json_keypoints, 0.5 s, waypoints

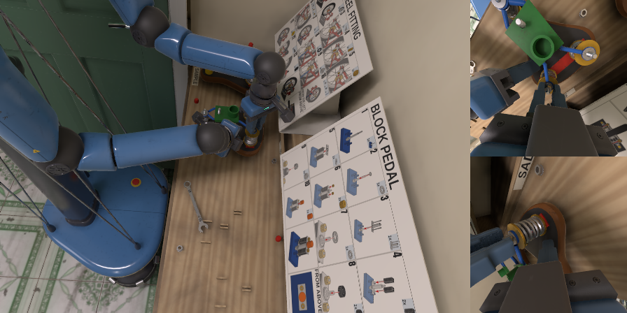R 498 15 63, 33 56 -76, -38 -66 -65, 0. L 548 19 126, 0 0 -100, 81 58 0, 17. Base. Camera 432 -544 865, 7 52 -85, 99 3 11
{"right": {"points": [458.9, -52.3, 154.5, 502.0, 21.3, 69.5, 494.4, 8.0, 56.6]}, "left": {"points": [547.8, 19.0, 245.7, 563.0, 29.7, 125.6, 532.6, 7.8, 125.7]}, "base": [0.0, 0.0, 0.000]}

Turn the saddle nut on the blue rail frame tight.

{"right": {"points": [458.6, -52.0, 151.7, 501.4, 21.4, 66.4, 493.6, 7.7, 53.2]}, "left": {"points": [547.9, 19.2, 245.1, 556.4, 29.9, 125.1, 539.9, 7.9, 125.1]}, "base": [0.1, 0.0, 0.000]}
